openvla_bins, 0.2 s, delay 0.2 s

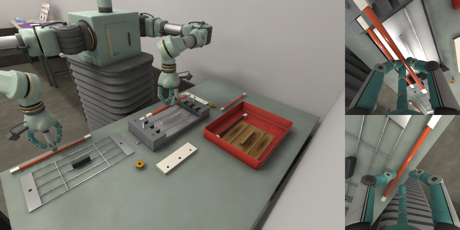R -445 108 656, -3 82 58, -70 -43 57, 33, tips 0 -24 147, 21 12 146, -21 12 146. L -15 -57 811, 0 83 56, 70 40 -59, 5, tips 0 17 147, 5 -5 146, -6 -4 145. Base. Camera 525, 3 -81 -58

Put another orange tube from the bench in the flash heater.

128 128 128 128 128 128 59 128 128 128 128 128 128 128 128 128 128 128 129 128 128 128 3 128 128 128 128 128 128 128 128 128 128 128 128
